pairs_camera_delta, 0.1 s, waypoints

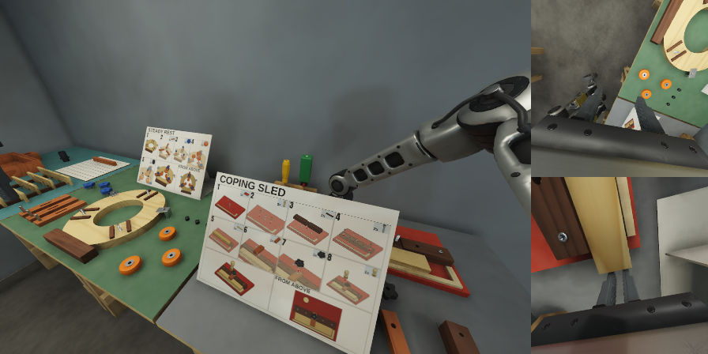R 213 197 577, 0 88 48, -38 44 -81, 13. L -427 42 258, 0 88 48, 22 -47 86, 58. Base. Head -17 29. Camera 485, 0 -88 -48

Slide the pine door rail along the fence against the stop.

R: position x=+6 y=+1 z=-2 rotation rx=+0.3 ry=-0.7 rz=-0.1 | L: rotation rx=+0.1 ry=+0.3 rz=-0.6 | base forward=+0 left=+0 turn_left=+0.0 | head pan=+0.1 tilt=+0.0
